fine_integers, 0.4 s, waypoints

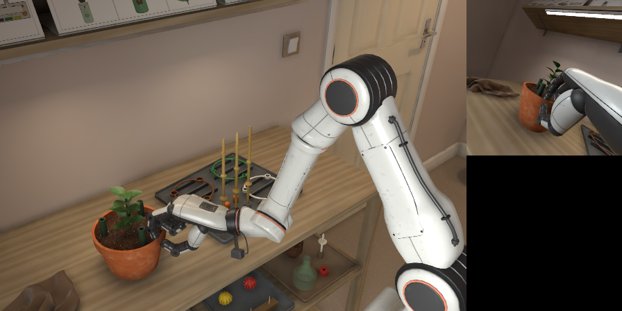R 650 173 99, 49 46 -74, 73 26 64, 0, tips 25 56 151, 25 84 159, 9 63 93, -14 59 83, -31 58 76. Camera -91 653 887, 61 -60 -52, -70 -71 1
65044,17321,9889,14895,23404,10328,0,2525,5639,15109,2508,8410,15900,925,6264,9292,-1394,5937,8331,-3114,5780,7560

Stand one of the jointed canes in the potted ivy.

64546,16896,13801,14971,23218,10595,401,2518,4854,15227,2402,9083,15780,925,6215,9579,-1398,5836,8566,-3039,5680,7720
